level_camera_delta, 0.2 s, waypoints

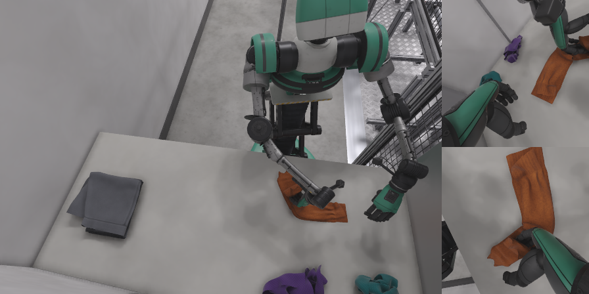R 248 1052 383, -42 48 77, 23 88 -42, 66, tips 15 8 124, 21 86 125, 4 93 125, -12 89 121, -28 88 109. L 516 1007 273, 1 100 1, 59 -1 80, 50, tips 15 -14 124, 21 -79 125, 4 -79 125, -13 -79 121, -28 -81 109. Base. Camera 1950, -7 87 49, 100 8 0

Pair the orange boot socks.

R506489490490500494501t500499500i500500500m500502501r499498501l500499500 L499500500500500500499t500500500i500500500m500500500l500500500 B500500500
